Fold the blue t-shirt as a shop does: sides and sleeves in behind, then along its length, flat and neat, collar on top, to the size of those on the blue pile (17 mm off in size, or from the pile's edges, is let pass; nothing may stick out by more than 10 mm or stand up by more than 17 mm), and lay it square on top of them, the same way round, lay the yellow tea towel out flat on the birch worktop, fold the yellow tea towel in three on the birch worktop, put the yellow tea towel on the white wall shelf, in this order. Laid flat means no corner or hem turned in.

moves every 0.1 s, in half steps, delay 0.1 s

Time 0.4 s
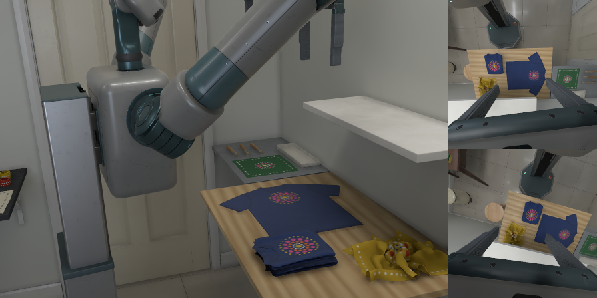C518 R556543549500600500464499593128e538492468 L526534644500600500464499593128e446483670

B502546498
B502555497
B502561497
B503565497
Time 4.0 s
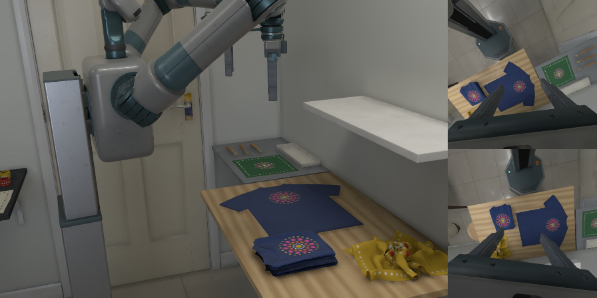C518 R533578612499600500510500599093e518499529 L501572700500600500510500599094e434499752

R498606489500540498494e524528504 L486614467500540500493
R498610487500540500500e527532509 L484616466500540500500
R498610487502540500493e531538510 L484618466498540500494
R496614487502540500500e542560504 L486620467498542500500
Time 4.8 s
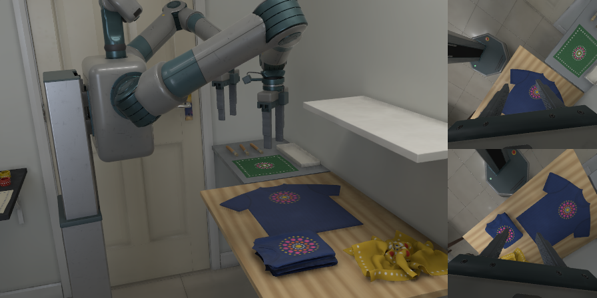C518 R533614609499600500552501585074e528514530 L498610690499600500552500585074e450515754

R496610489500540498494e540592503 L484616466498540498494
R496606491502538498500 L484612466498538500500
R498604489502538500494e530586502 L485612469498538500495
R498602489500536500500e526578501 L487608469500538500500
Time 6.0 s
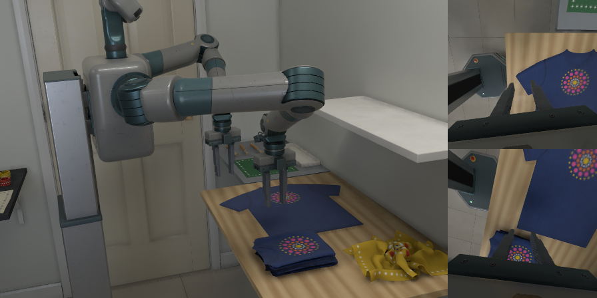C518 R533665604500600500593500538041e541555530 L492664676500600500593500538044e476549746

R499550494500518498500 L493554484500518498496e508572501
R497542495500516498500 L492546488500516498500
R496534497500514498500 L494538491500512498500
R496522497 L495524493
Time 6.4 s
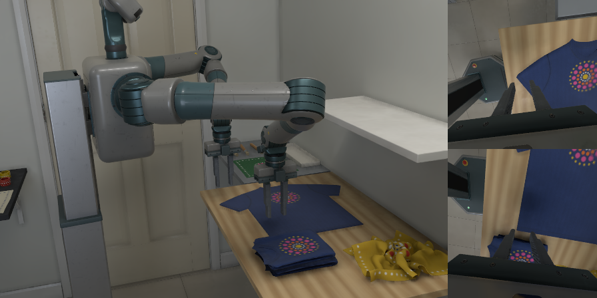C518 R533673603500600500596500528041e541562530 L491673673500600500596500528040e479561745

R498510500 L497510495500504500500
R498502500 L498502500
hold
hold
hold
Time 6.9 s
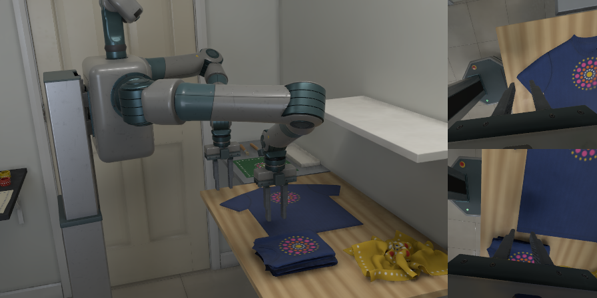C518 R533675603500600500597500525041e542565530 L491675673500600500597500525040e480564744

hold
R498496500
L496496501
R496496501
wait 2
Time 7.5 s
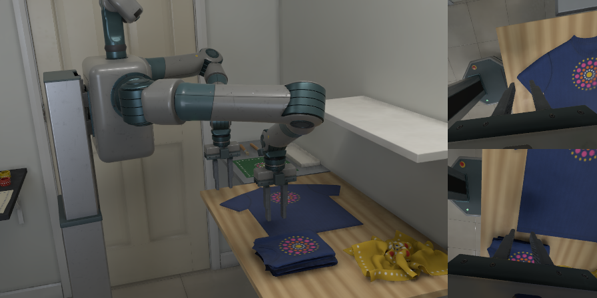C518 R533675603500600500597500525041e542564530 L491675673500600500597500525040e480563744

R498498500
hold
L500500502
R504500501 L508500510
R510504502 L521500518
R516508503 L535500531
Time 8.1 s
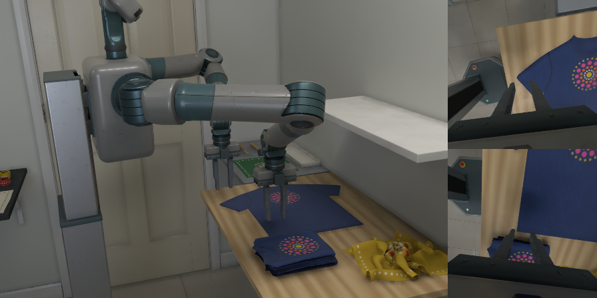C518 R533675603500600500597500525041e542564530 L491675673500600500597500525040e479563744

R522512504 L546502539
R526516505 L554506549
R529518505 L560510552e479514525
R529522507 L563516556
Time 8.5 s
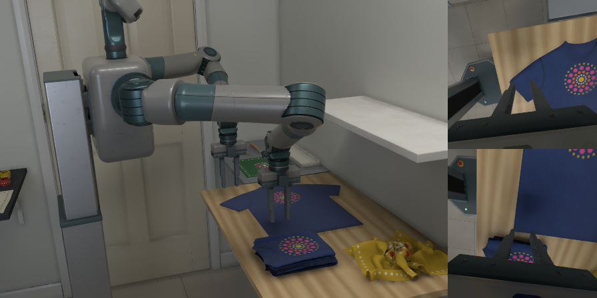C518 R536677603500600500597500525041e542565531 L498676679500600500597500525040e477562747

R529526507 L562520558e478532522
R526530505 L562526558
R524530504 L559528554
R520530504 L552530548
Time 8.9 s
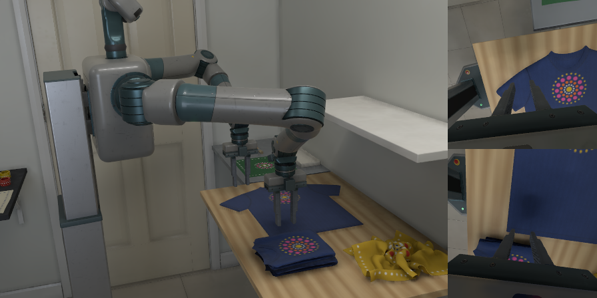C518 R542682604500600500597500525041e542568533 L509679688499600500597501525040e474566750

R516530503 L547530543
R514530503 L538534538
R510528502 L531538530
R506524501 L522538522
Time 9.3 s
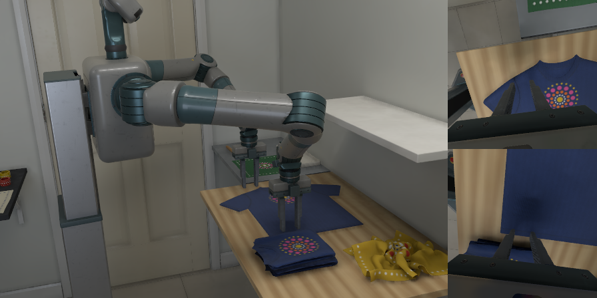C518 R545687605500600500597500525041e542572534 L518685696499600500597501525040e473570751

R502518500 L517534517
R502510500 L508522510
hold
hold
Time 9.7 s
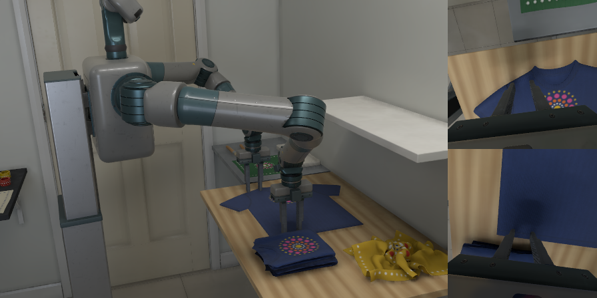C518 R546691605500600500597500525041e543574535 L521691699499600500597500525040e473574750

hold
R498502500 L498502500
R498504500 L498504500
R498506500 L498506500
R498506500500500500497 L498506500e505500495
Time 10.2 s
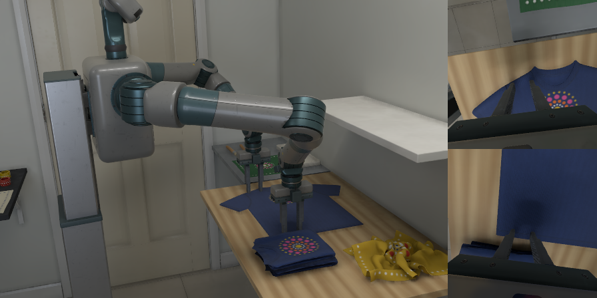C518 R546691605500600500597500525041e543575536 L522691699500600500597500525040e474575750

hold
hold
R498502500
hold
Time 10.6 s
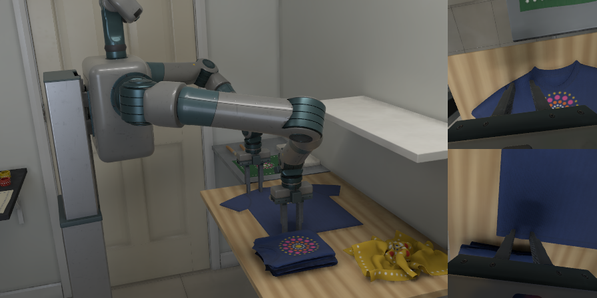C518 R546692605500600500597500525039e543575536 L522692699500600500597500525040e474574749

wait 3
R498502500500500500497 L498502500500500500495
hold
R498502500500500500497
hold
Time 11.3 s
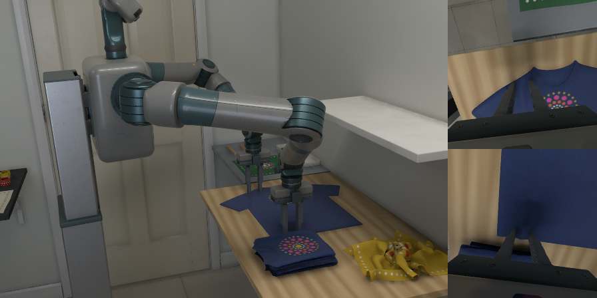C518 R546692605500600500597500525036e543575536 L522692699500600500597500525035e474574749

R498502500500500500497 L498502500500500500495
hold
hold
hold
R498502500502500500495 L498502500500500500495
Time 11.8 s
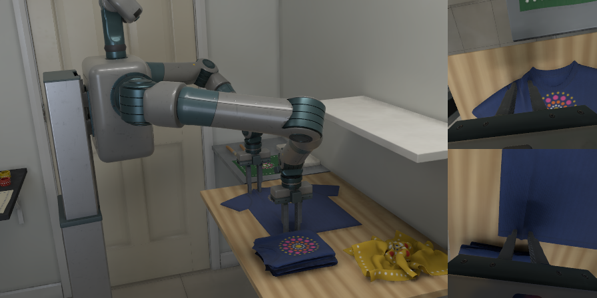C518 R546692605500600500597500525030e543575536 L522692699500600500597500525030e474574749

hold
hold
R498502498500500500500
hold
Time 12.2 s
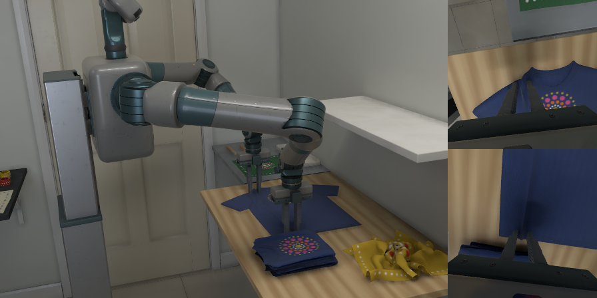C518 R546692605500600501597500525025e542575536 L522692699500600500597500525025e474574749

hold
hold
hold
hold
hold
hold
hold
hold
hold
hold
hold
hold
hold
hold
hold
hold
hold
hold
hold
hold
hold
hold
hold
hold
hold
hold
hold
hold
hold
hold
hold
hold
hold
hold
hold
hold
hold
hold
hold
hold
hold
hold
hold
hold
hold
R498502500500500500495 L498502500500500500495
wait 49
R498502498500500500494 L496502501500500500494
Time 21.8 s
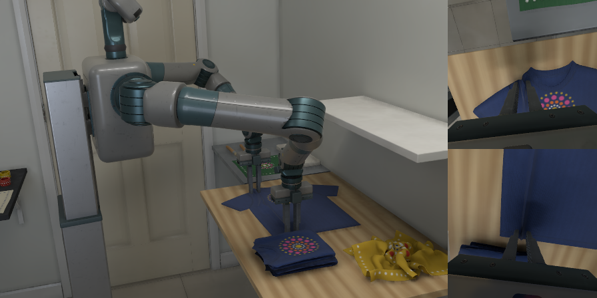C518 R546692605500600500597500525020e542575536 L522692699500600500597500525020e474575749

hold
hold
hold
hold
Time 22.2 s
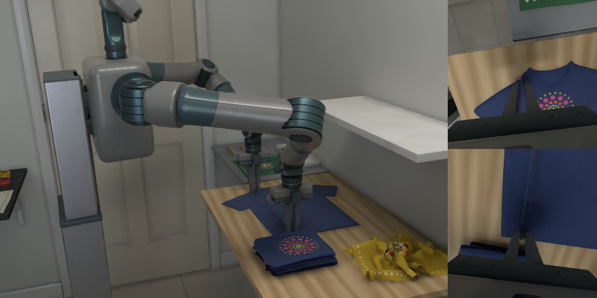C518 R546692605500600501597500525014e542575536 L522692699500600500597500525014e474574749

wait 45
R498502500500500500493 L498502500500500500493
R498502500500500500493e502500511 L498502500500500500493
R498502498500500500493
hold
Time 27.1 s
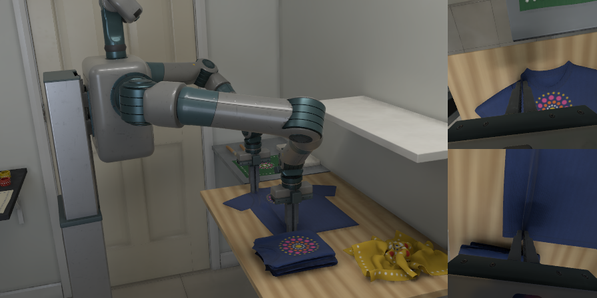C518 R546692605500600501597500525006e542575536 L522692699500600500597500525006e474575749

hold
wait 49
R498494500 L496492499
R498484498 L496484499500500502500
R498472498498500502500 L496472499500500502495
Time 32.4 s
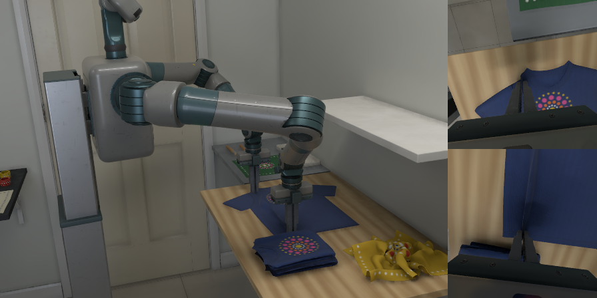C518 R546692605500600501597500525005e543574536 L522692699500600500597500525006e474574749

R496462499 L496462499
R494454499 L494454499500500502500
R494450499500500502500 L494450499499500504500
R492446499499500504500 L492446499
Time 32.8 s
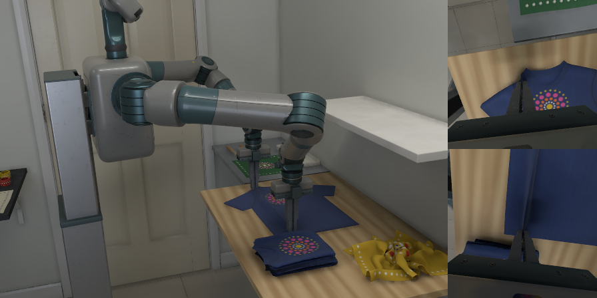C518 R546688605499600500597501525005e543571535 L522688699500600500597501525003e473571750

R492442499 L492440499499500504500
R490436498499500504500e499460492 L490436498499500504500e497460506
R489432496499500504500e498456491 L488432498499500506500e500474502
R485426495497500506500e498468498 L487428495e493454505
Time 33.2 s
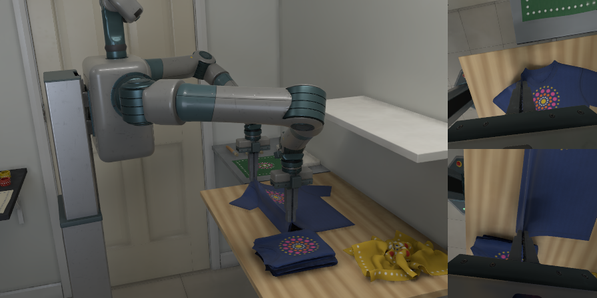C518 R545678605497600500597503525005e542566532 L520677699497600499597503525003e472565752

R485424495497500506500e496456489 L483426495499500506500
R481422494497500506500e494456487 L482420497
R481418494499500506500e492450486 L478418496499500506500
R477416494499500506500 L477416494499500506500
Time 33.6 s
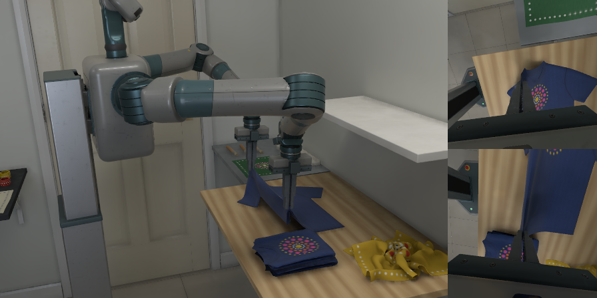C518 R543665604495600499597506525005e541558530 L518665698495600499597505525003e470557753

R477414494499500506500 L475414493499500508500
R473412493497500508500 L475412493498500510500
R471410493496500509500 L471410495496500509500e483452505
R465408493496500511500 L465410493496500511500e483450503
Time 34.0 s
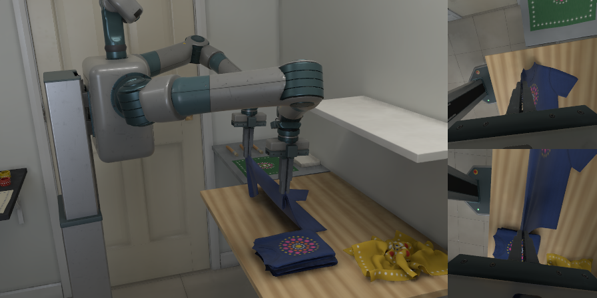C518 R539651603491600498596509525005e539550526 L515651697492600498596509525003e467549755

R461408493496500511500 L461408493496500511500
R455410492496500511500 L457408490498500512500
R453410491498500512500e486456489 L453408491498500512500
R449412491498500512500 L449412491498500512500
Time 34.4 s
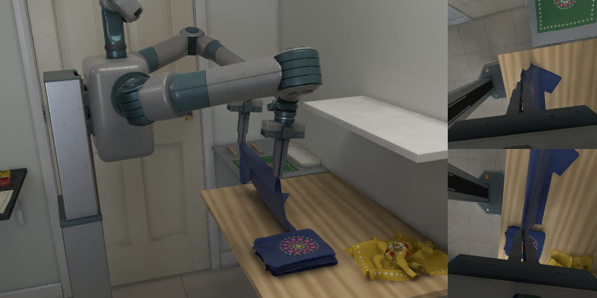C518 R533636602485599496596515525005e537542524 L509636696486599496596515525003e462541757

R447416490498500512500 L447416490498500512500
R445420490496500511500 L445422492498500512500e475462503
R445426490496500511500 L443426491498500512500e475464503
R443432489496500511500 L443432491497500514500e475468505
